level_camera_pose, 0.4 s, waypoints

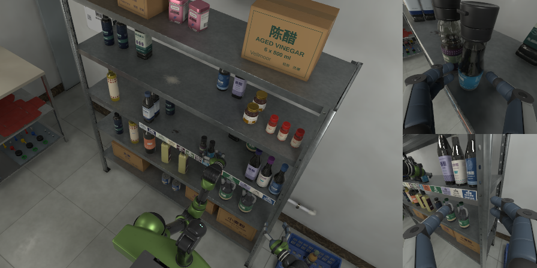R 491 1465 724, 4 9 100, 100 0 -4, 75, tips 0 -47 146, 12 45 147, -12 45 146. L 173 1455 1160, -25 40 88, 96 0 28, 58, tips 0 38 145, 12 -37 146, -12 -37 147. Base. Camera 2442, 6 74 67, 100 -8 0
R623866431504509600600500496075t500500500i500500500m500500500 L543864540475540588596500528058t500500500i500500500m500500500 B500500500

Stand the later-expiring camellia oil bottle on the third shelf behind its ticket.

L551865509477541588597500526059
